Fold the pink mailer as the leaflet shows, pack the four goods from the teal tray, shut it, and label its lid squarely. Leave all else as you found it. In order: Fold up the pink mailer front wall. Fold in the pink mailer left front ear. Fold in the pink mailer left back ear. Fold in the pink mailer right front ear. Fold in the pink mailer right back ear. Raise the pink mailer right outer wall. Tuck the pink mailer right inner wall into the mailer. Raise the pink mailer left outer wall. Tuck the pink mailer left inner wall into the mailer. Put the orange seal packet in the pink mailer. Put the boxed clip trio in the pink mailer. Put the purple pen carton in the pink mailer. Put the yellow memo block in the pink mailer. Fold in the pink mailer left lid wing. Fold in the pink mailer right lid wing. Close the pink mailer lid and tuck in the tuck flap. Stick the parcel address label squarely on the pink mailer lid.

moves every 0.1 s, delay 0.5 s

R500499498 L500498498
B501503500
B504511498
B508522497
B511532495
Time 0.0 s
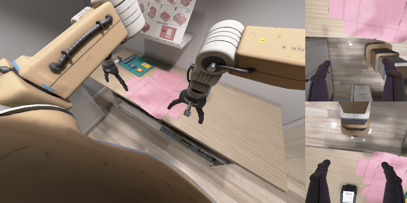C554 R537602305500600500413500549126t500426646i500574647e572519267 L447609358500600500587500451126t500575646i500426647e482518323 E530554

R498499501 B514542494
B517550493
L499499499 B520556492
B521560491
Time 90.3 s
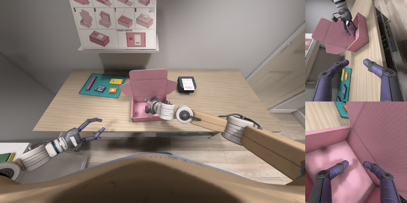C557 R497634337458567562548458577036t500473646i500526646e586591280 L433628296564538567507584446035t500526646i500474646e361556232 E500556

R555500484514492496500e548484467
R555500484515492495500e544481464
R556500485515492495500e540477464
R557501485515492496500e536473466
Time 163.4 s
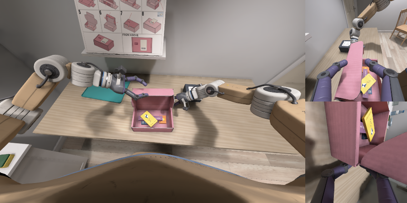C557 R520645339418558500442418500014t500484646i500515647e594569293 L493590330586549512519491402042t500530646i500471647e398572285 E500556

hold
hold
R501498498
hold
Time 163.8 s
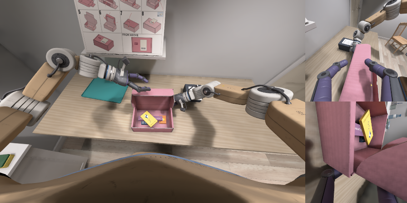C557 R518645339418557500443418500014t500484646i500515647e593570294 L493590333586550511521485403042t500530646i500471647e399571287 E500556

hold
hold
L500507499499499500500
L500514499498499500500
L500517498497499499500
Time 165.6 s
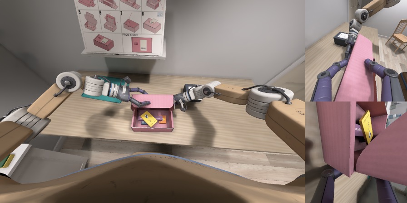C557 R519645339418557500443418500014t500484646i500515647e594570294 L494608320586550511516495401042t500529645i500471647e395583275 E500556

L503517484517511502500i500502500
L503517486517510502500
L503515489515508502500i500503499
L502513492512506502500t500499500
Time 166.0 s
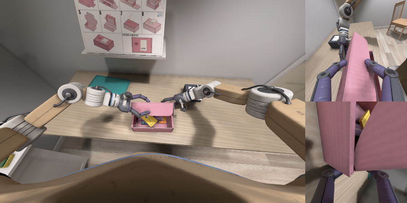C557 R519646339418557500443418500014t500484646i500515647e593570294 L495614313586550511501521402043t500529645i500470647e392585270 E500556

L502512494510505502500
L502512495509505501500i500503500
L502512495508505501500i500503500
L502511495507505501500t500497499
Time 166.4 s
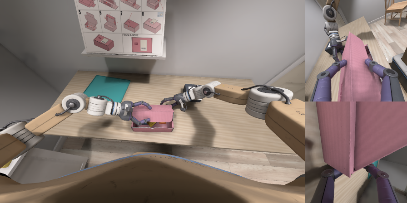C557 R519646339418557500443418500014t500484646i500515647e593570294 L496621307586550511487542410044t500530646i500470647e392588266 E500556

L501512494506504501500
L501512494505503501500
L501507496i500504500
hold
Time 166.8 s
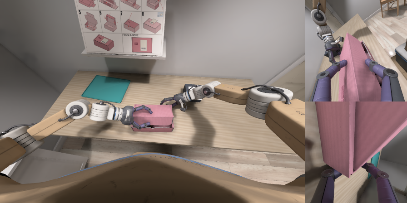C557 R519645339418557500443418500014t500484646i500515647e593570294 L496626305586550511480554418044t500531647i500470646e392589264 E500556

hold
Lt500497499
L500499499499499500500t500504499i500497500
L495500497493496499500t500506499i500496500
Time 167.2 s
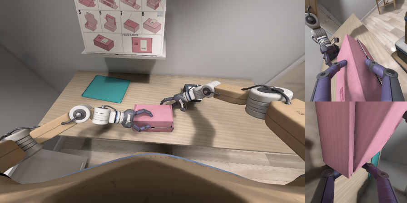C557 R519645339418557500443418500014t500484646i500515647e593570294 L496631303586550511475560424043t500530646i500470646e392591262 E500556

L490501494488493499500t500507500i500495500
L493504492486492499500t500504500i500496500
L498508490486492498500t500501501i500498500
L500510491488493498500
L501512492491495499500i500503500
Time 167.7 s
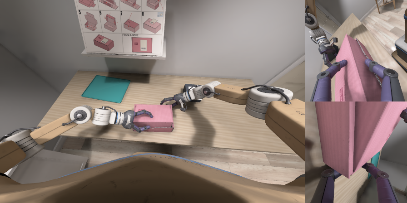C557 R519645339418557500443418500014t500484646i500515647e593570294 L496631303586550511476559423046t500532646i500469647e392591261 E500556

L501514494494497500500
L500516494497498500500i500505500
L500510496499499500500
L500502498i500506499
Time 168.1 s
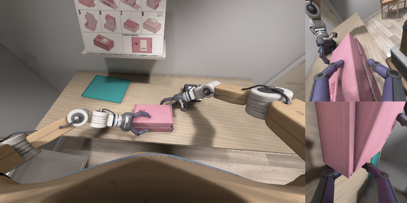C557 R519645339418557500443418500014t500484646i500515647e593570294 L494634300586550511487542410059t500537646i500461647e391592257 E500556

L500492499i500506499
L500484499
L501479499i500501500
L501479499i500498501
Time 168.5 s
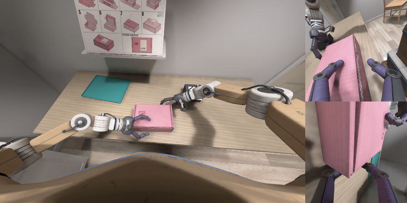C557 R519645339418557500443418500014t500484646i500515647e593570294 L494641298586550511492536407058t500536646i500461647e392594255 E500556

L500486499
Li500498500
hold
hold
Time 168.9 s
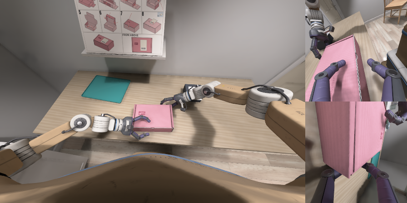C557 R519645339418557500443418500014t500484646i500515647e593570294 L494636298586550511492535407053t500536646i500467646e391593255 E500556

R505491504500503503500t500492500i500508500 L488489518499496504500t500488500i500512500
R511483509501507506500 L476479537499492507500
R517478508501511509500t500494500e529499487 L471475545498490509500t500487500i500512500
R521475504502515510500 L470477545498490509500t500488500i500512500
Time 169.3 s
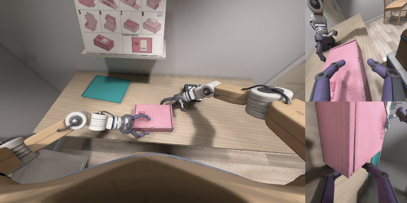C557 R519645339418557500443418500014t500484646i500515647e593570294 L494632298586550511491535407055t500536646i500464647e390592256 E500556

R525472502502517510500 L469480545498490509500t500497499i500504499
R527472500502518510500 L470484545499490510500t500494498i500509498
R534480492504522510500 L469489547499490510500t500499500i500501500
R543489485505526510500 L468493548498490510500t500495499i500505499
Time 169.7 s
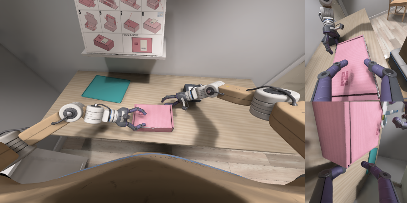C557 R524638342414549511451413506029t500477646i500522647e601569291 L484625313578559519499533405031t500523646i500476647e388586262 E500556

R547494482506529510500 L469495547498489510500t500498501i500502501
R548499482506530510500 L470496544499489510500t500498499i500503499
R547506482506530510500e510513458 L481498527t500500501i500501501
R547512482506529510500 L493499509500498503500t500498499i500503499
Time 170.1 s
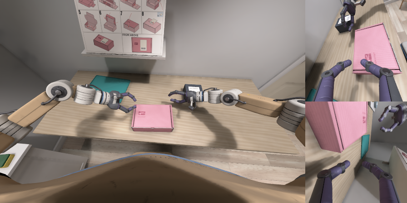C557 R535629343414538534464408513030t500477646i500523647e620571276 L471620331568568528507531405018t500517645i500483646e386577273 E500556

R545517482506529509500 L499500500500499501500t500501501i500498501
R540519484505527508500 Li500499501
R526513488503518505500 Lt500501501i500499501
R509505494
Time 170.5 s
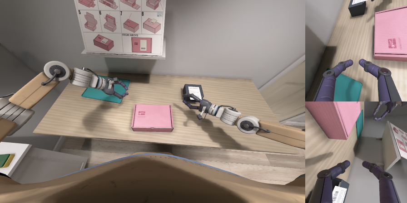C557 R555629337432524570484403518030t500477646i500523647e630575254 L459619349555576534516530406013t500515645i500485646e389571282 E500556

hold
hold
L499498498
L499498498
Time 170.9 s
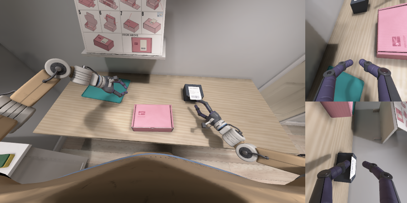C557 R573635332459513590501401514030t500477646i500523647e626584243 L459619349554577534517530406015t500516646i500485647e390571282 E500556

R498499499
R498499499
hold
hold
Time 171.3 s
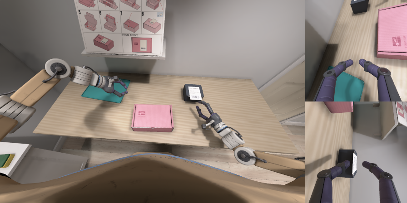C557 R573635332460512591501401514030t500477646i500523647e626584243 L459619349554577534517530406014t500516646i500485647e390570282 E500556

R501503508
R501507517
R502507521
R502505519
R501503515
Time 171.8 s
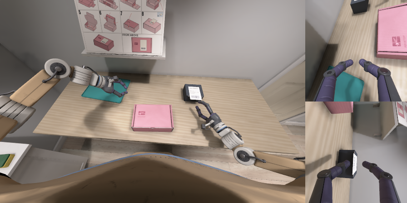C557 R572635332460512591501401514030t500477646i500523647e626584243 L459619349554577534517530406014t500516646i500485647e390570282 E500556

R501500512
R500499511
R500499510
R500499506
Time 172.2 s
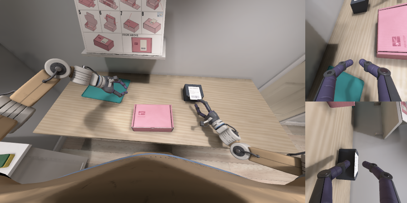C557 R573638340460512591501401514030t500477646i500523647e622587247 L459619349554577534517530406014t500516646i500485647e390570282 E500556

hold
hold
hold
Rt500505500i500495500
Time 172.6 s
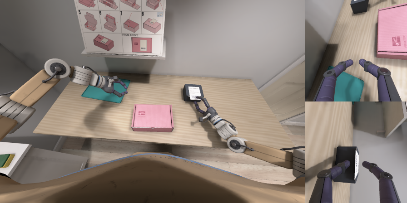C557 R573639345460512591501401514030t500477646i500523647e620588250 L459619349554577534517530406014t500516646i500485647e390570282 E500556

hold
R500498499t500505500i500495500
Rt500505500i500495500
Rt500505500i500495500
Rt500505500i500495500
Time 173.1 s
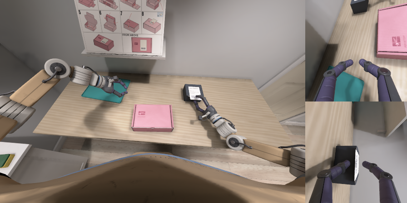C557 R573639346460512591501401514026t500479646i500521647e620589250 L459619349554577534517530406014t500516646i500485647e390570282 E500556

Rt500505500i500495500
Rt500505500i500495500
Rt500505500i500495500
Rt500505500i500495500
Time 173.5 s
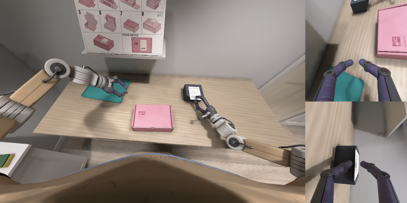C557 R573639346460512591501401514015t500484646i500516647e620588250 L459619349554577534517530406014t500516646i500485647e390570282 E500556

Rt500505500i500495500
Ri500495500
Rt500505498i500491496
Rt500510494i500483491
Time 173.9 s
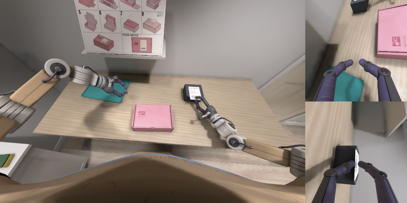C557 R573639346460512591501401514002t500491646i500510647e620588250 L459619349554577534517530406014t500516646i500485647e390570282 E500556

Rt500515491i500476486
Ri500478487
Rt500516492i500477488
hold
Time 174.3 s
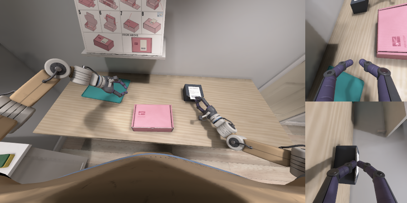C557 R573639346460512591501401514000t500494646i500508647e620588250 L459619349554577534517530406014t500516646i500485647e390570282 E500556

R500497498
R500493497
R500488496
R500483493
